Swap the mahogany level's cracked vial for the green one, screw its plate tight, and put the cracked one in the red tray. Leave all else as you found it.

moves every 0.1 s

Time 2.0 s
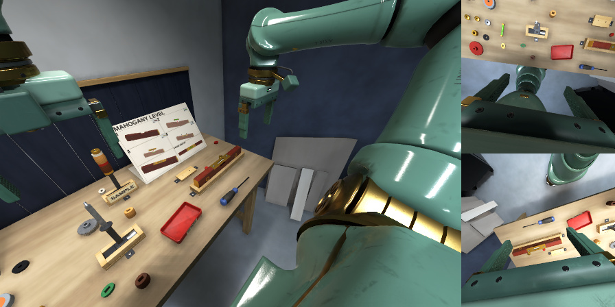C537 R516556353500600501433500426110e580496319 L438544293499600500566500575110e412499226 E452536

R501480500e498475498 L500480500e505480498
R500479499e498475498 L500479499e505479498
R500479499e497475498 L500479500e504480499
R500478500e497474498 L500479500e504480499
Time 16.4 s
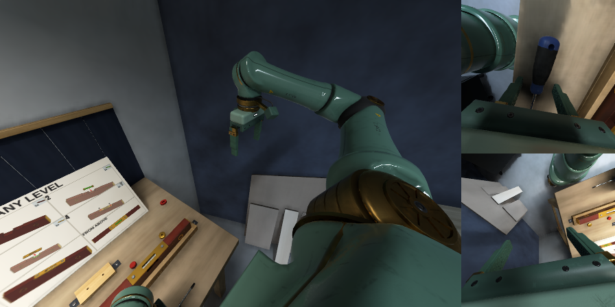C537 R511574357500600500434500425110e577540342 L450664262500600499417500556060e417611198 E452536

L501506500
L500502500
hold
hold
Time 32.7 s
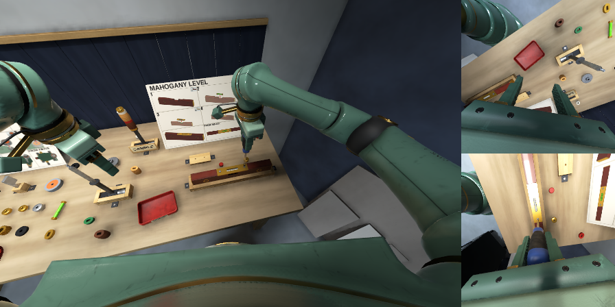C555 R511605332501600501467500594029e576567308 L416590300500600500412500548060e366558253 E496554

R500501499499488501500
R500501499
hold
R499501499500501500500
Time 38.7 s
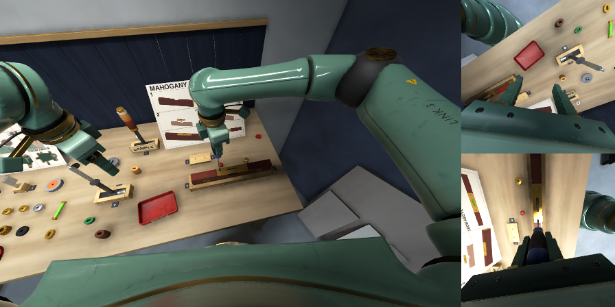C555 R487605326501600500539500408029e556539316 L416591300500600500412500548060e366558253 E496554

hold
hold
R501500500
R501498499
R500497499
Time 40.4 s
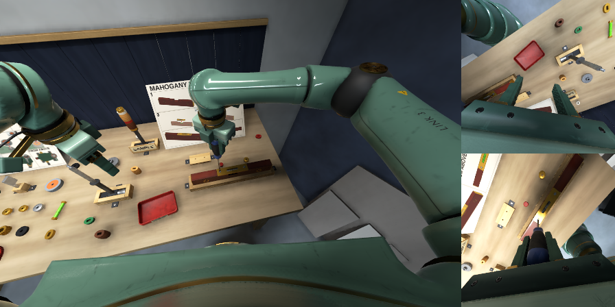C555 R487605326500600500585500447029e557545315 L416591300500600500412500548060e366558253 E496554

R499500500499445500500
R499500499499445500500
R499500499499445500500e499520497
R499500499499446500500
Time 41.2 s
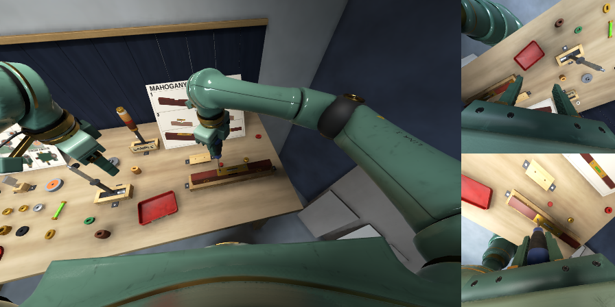C555 R486605327500600501540499592029e556559313 L416591300500600500412500548060e366558253 E496554

R499500498499445500500e496518495
R500500498498445500500
R500500499498449500500
R500500499499467500500
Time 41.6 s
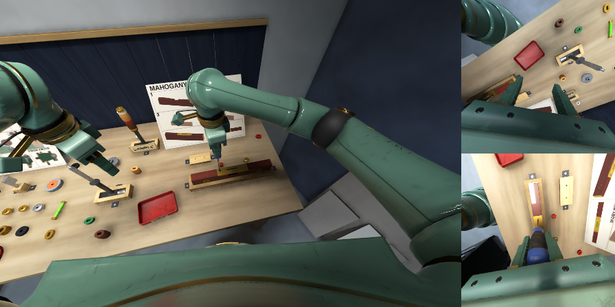C555 R486605326500600500471500596029e554565311 L416590300500600500412500548060e366558253 E496554

hold
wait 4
R500501499
hold
hold
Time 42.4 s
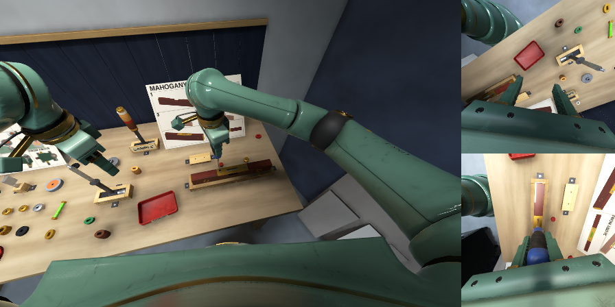C555 R486605326500600501453500588029e554566311 L416590300500600500412500548060e366558253 E496554

R499500500500504500500
R500497500500508500500
R500487499
R502475499500505501500 L502499500500501500470
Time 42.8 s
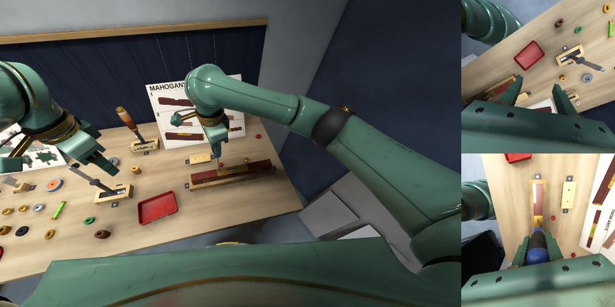C555 R486602326500600500460500592029e554563311 L416590300500600500412500548060e366558253 E496554

R510463499500515500500 L511499503500506500500
R522457497500526500500 L523500507500512500500e509501523
R539456495500532500500 L537500513500515500500e517498537
R552458494500534500500 L548500517500515500500e524497546
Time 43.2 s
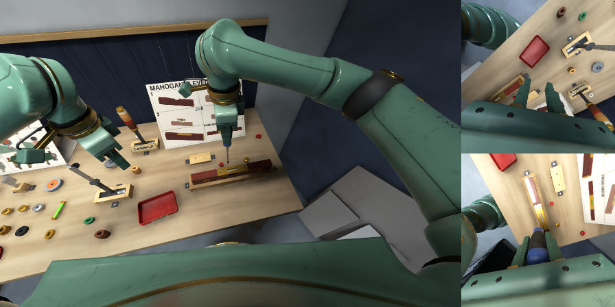C555 R495586325500600501490499600029e565547315 L425591304500600499420501560030e371558263 E496554

R558459492500534500500 L557502519501515500500e535500552
R560460491500534500500 L561507520501515500500
R560460491499534500500 L560515520500515500500
R560461491499534500500 L557524520500515499500
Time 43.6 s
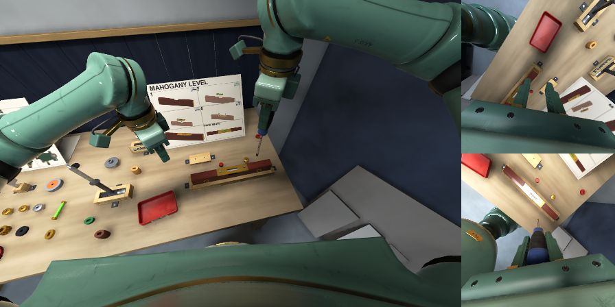C555 R522568321499600501544500590029e588529309 L452595314499600499437500578030e387560284 E496554

R562465491500535499500 L554533519501515499500
R565470490500534499500 L551538517501515499500e549536515
R567477490500534499500 L549542516501515499500e549537508
R569483490500534500500 L546544515501515499500e550540500
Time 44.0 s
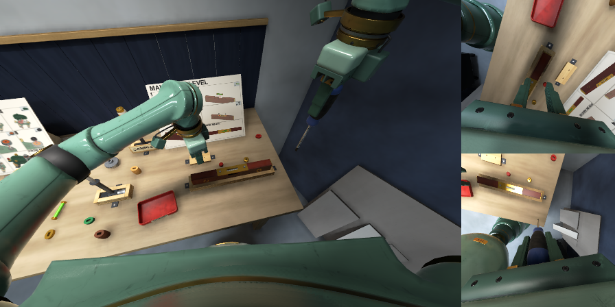C555 R549557317500600501582500558029e610519292 L473612322499600499456501590030e408574292 E496554

R571490489499535500500 L542543514501515499500
R570495489499534499500 L536540512501514499500
R562498490500534499500 L525536508501514499500
R552498492500534499500 L514533504501515499500
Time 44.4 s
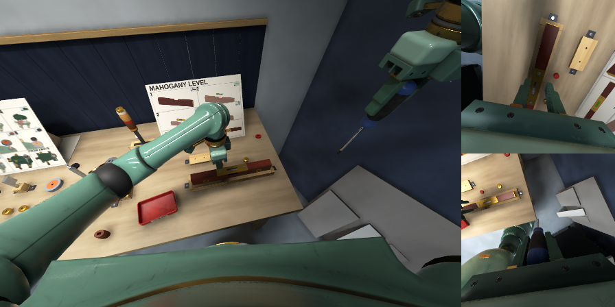C555 R576555313499600501599501511029e627522271 L486628326499600499477501597030e426588289 E496554

R538499494500534499500 L505528501501515499500
R526499496500531499500 L500523500501514499500
R514499498500520499500 L499514500501509500500
R504499499500508499500 L499506500
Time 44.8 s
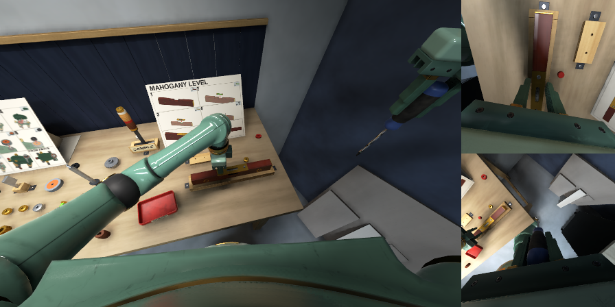C555 R586555312500600500597500476029e631525263 L487636327499600500493500600030e430593285 E496554

hold
L499501499
R500500499
hold
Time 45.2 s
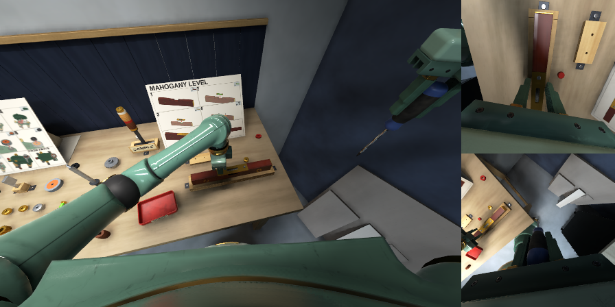C555 R586555312500600500597500475029e631525263 L487636326500600500493500600030e430594284 E496554

hold
hold
L500505500500500500490
L499510500e503507493
L499512500
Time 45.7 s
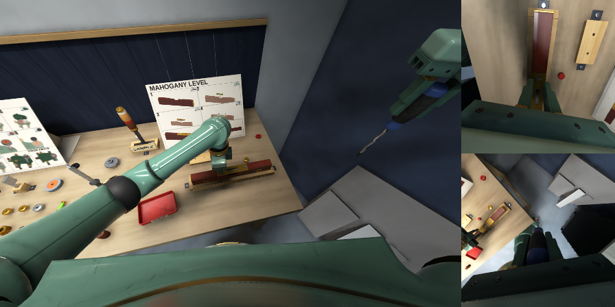C555 R586555312500600500597500475029e631525263 L487638327500600500493500600020e431595283 E496554

L499511500
L500509500
L500508500
hold
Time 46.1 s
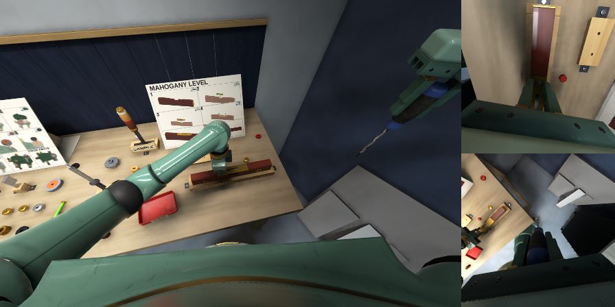C555 R586555312500600500597500475029e631525263 L487642327500600500493500600020e431596282 E496554

hold
L500500500
hold
hold
L500501499
L500502499
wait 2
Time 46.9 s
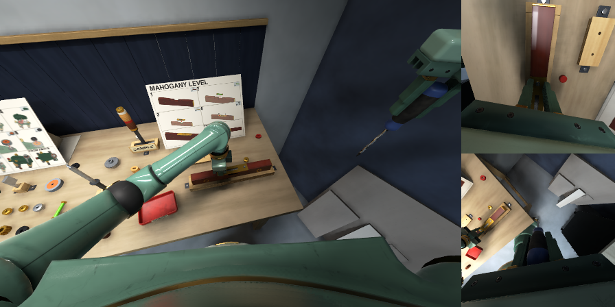C555 R586555312500600500597500475029e631525263 L487643327499600500493500600020e432597282 E496554

L498500499500500499497
L497499498500500499480
L498498499
hold
hold
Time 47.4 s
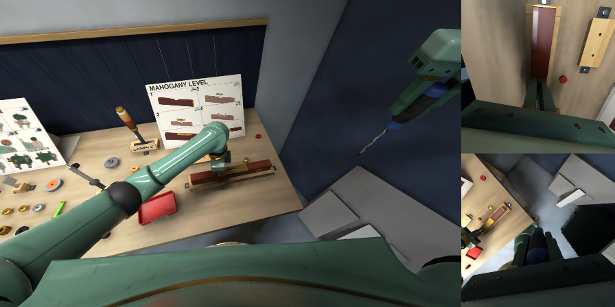C555 R586555312500600500597500475029e631525263 L486643326500600500493500600008e430597281 E496554

hold
Le492489510
Le485478519
L500498500e483472523
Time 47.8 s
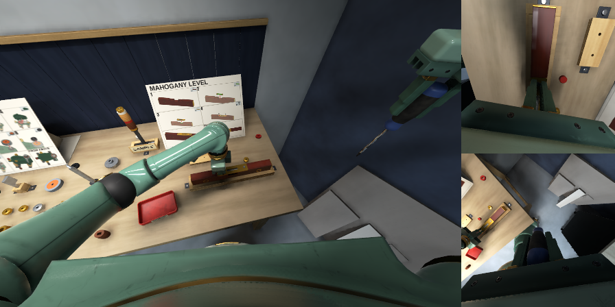C555 R586555312500600500597500475029e631525263 L486643327500600500493500600008e428593285 E496554

Le485470523
Le488468522
Le492466521
Le495465520
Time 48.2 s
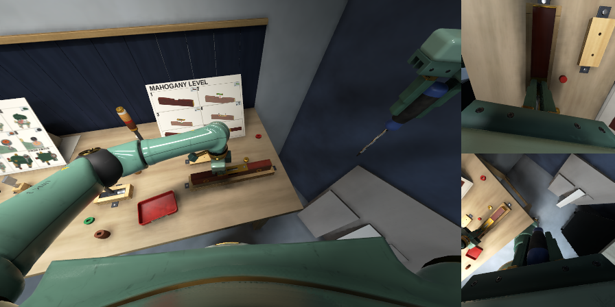C555 R586555312500600500597500475029e631525263 L486643327500600500493500600008e422580294 E496554

L500498499e498465518
L500498499500487500500e500472514
L500498500500463500500
L500498500499446500500
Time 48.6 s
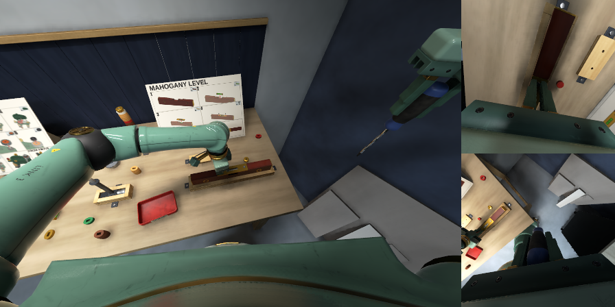C555 R586555312500600500597500475029e631525263 L486643326500600500458500591008e422569299 E496554

L500498499499441500500
L500498499499440500500
L500498499499439500500
L500498499499440500500
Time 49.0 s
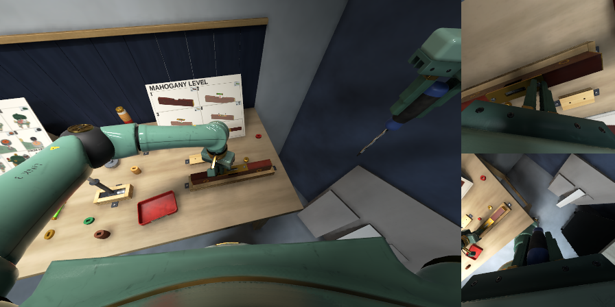C555 R586555312500600500597500475029e631525263 L486643327500600499407501536008e422567300 E496554

L501498499499439500500e501492503
L501498499500439500500
L501498499500439500500
L501498499499440499500
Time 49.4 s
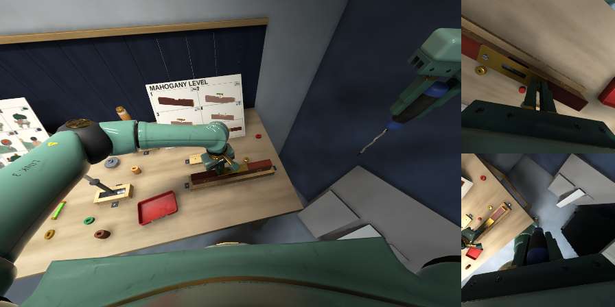C555 R586555312500600500597500475029e631525263 L486643327500600500419500441008e422565301 E496554

L502498499499440499500
L502498499499439499500
L502498500499439500500
L502498500499439499500
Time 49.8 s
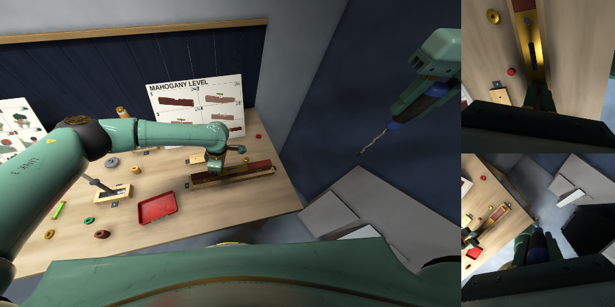C555 R586555312500600500597500475029e631525263 L486643326500600500496500400008e423563302 E496554

L502498500500439499500
L503498500500440499500e503492503
L503498500500439499500
L503498500499440499500
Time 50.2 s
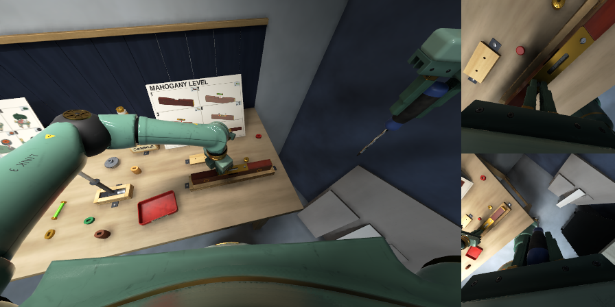C555 R586555312500600500597500475029e631525263 L486643326500600501575500434008e424560303 E496554

L502498500499439499500
L502498500500440499500
L502498500500440499500
L502498500500440499500
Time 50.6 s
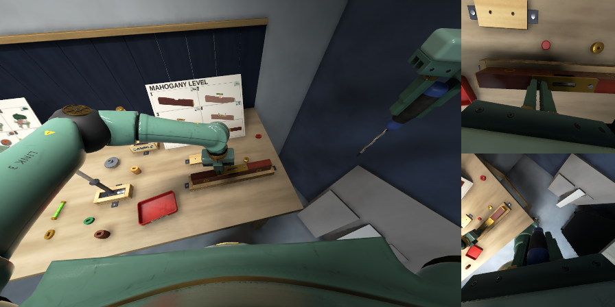C555 R586555312500600500597500475029e631525263 L486643326500600500599500517008e424558303 E496554

L501498501500439499500
L501498500500439499500
L501498500500440500500e506485504
L500498500500448500500
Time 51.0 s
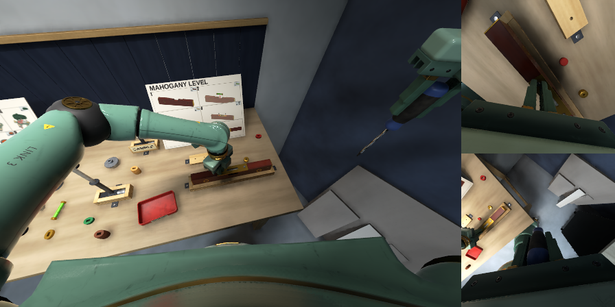C555 R586555312500600500597500475029e631525263 L486643326500600500559500581008e426554304 E496554

L501498500500462500500e506486503
L502499497499475499500e520467506
L502499497499479499500e543444507
L501499498500478500500e552441501
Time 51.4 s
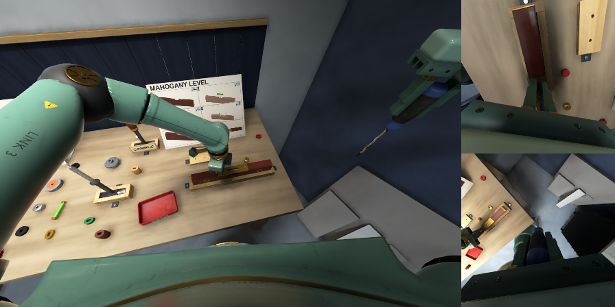C555 R586555312501600500597500475029e632525263 L487643326501600499517500599008e435541307 E496554

L499499500500479501500e546458496
L499499500500487501500
hold
L499498500
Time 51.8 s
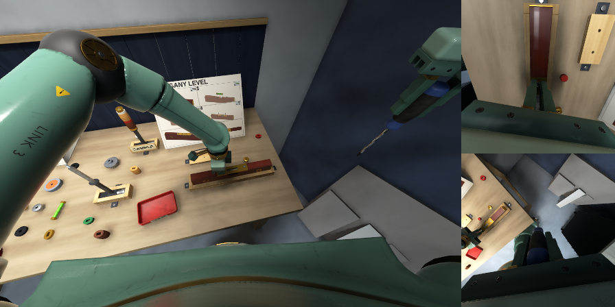C555 R586555312500600500597500475029e631525263 L486642326500600500496500600008e447530306 E496554

hold
hold
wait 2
L500497499
hold
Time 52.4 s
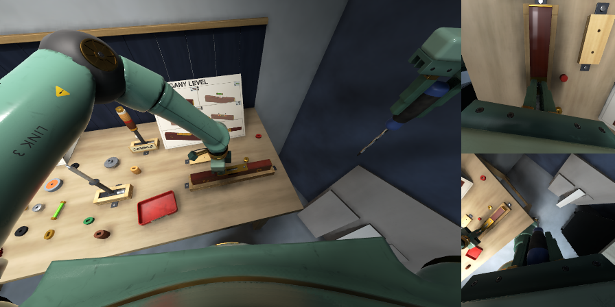C555 R586555312500600500597500475029e631525263 L486642326500600500497500600008e447530306 E496554

hold
hold
L499498498500524500510e495502501
L500498498500549500509e478514503
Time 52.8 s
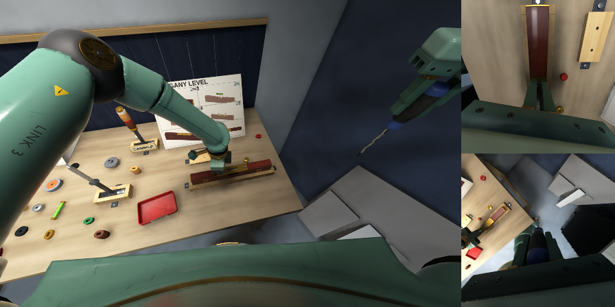C555 R586555312500600500597500475029e631525263 L486642326500600500510500600009e446530306 E496554

L500498498501560500500e461532504
L499500501501560500500e459540501
L498501502501560500500
L499500501501560500500
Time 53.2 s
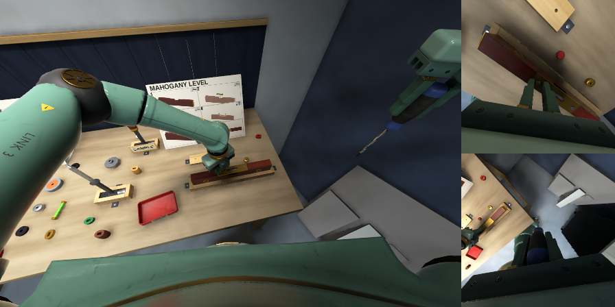C555 R586555312500600500597500475029e631525263 L486642326500600500583500555017e432543306 E496554

L501500499501560500500
L501500499501560500500
L499500499501560501500
L499500499501561501500
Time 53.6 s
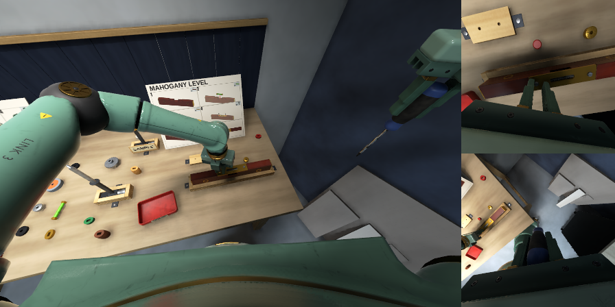C555 R586555312500600500597500475029e631525263 L486642326500600501596500470017e428548306 E496554

L500499500501561500500
L500500500500561500500
L500500500501560501500
L500500499501560500500e498506499
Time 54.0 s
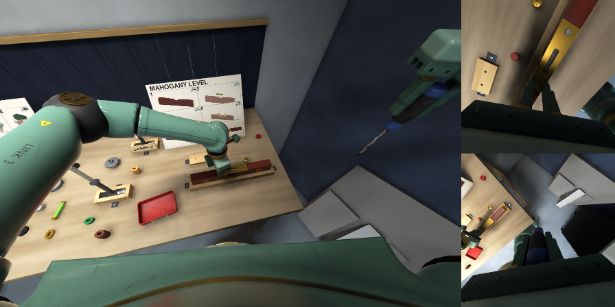C555 R586555312500600500597500475029e631525263 L486642326501600500546500411017e426553305 E496554

L500499499501560500500
L500500499501561500500
L500500500501561501500
L499500500501561501500
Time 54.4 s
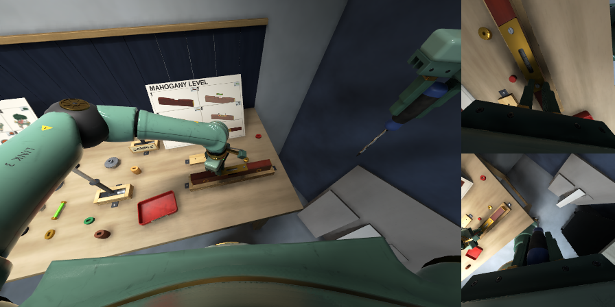C555 R586555312500600500597500475029e631525263 L486642326501600500451500413017e425556304 E496554

L500500499501561500500
L500500500501561500500
L500499500501561500500e499504499
L500499500501561500500
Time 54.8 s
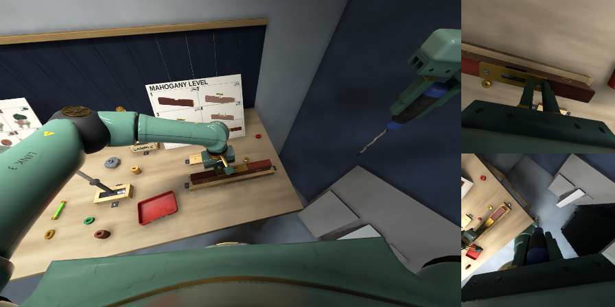C555 R586555312500600500597500475029e631525263 L486642326501600500404501473017e424559303 E496554

L500499499501561500500
L499500499501560501500
L499500500501560501500
L500500500501561500500
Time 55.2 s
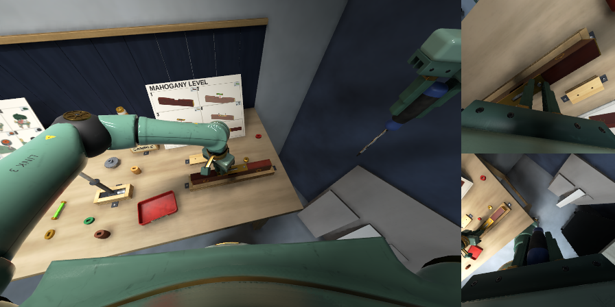C555 R586555312500600500597500475029e631525263 L486642326500600500426500567017e423561302 E496554

L500500500500561500500
L500500499500557500483
L500499500500536500500
L500500499500513500500e499498500
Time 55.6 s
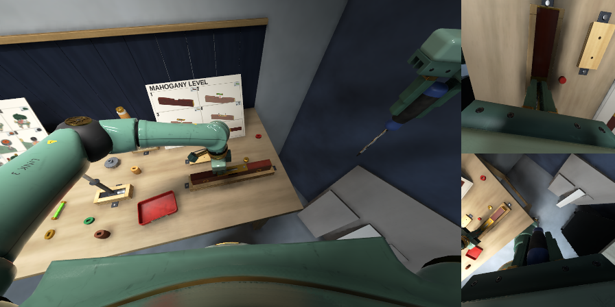C555 R586555312500600500597500475029e631525263 L486642326500600500491500600008e423564301 E496554

hold
L500500499500496500500
L500500499500476500500
L500500499499455500500
